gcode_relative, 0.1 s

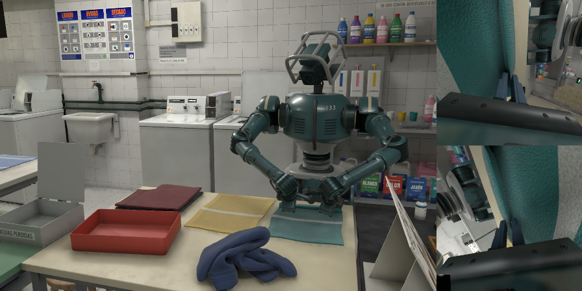R 384 -57 846, -77 1 -64, 64 -1 -77, 11. L 379 85 845, -77 -1 -64, -62 28 73, 9. Base. Camera 1801 116 1397, -93 -31 -22, -31 95 -2

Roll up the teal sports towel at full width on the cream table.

T1 G91 G1 X0.9 Y0.4 Z0.8 A0.1 B-0.5 C-0.2 S18.5
T2 G91 G1 X1.1 Y-0.5 Z1.7 A1.7 B-0.7 C1.3 S17.9
